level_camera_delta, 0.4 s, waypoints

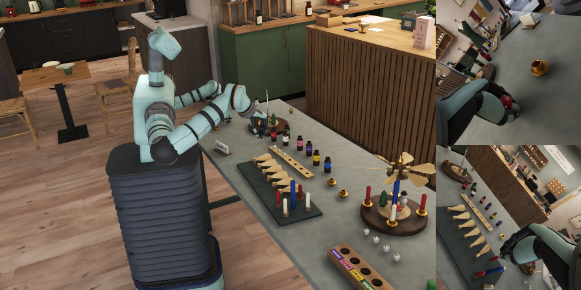R 89 625 1284, 0 100 0, 87 0 50, 0, tips 12 36 104, 18 44 105, 3 41 105. L -43 911 2089, 0 100 0, -67 0 75, 10, tips 13 -28 104, 17 -52 105, 3 -50 105. Base. Camera 928, -4 45 89, 100 10 0

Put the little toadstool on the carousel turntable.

R500500500t500504499i500498499m500499499 L502481501500498500490t501487496i499508497m500504498 B500500500
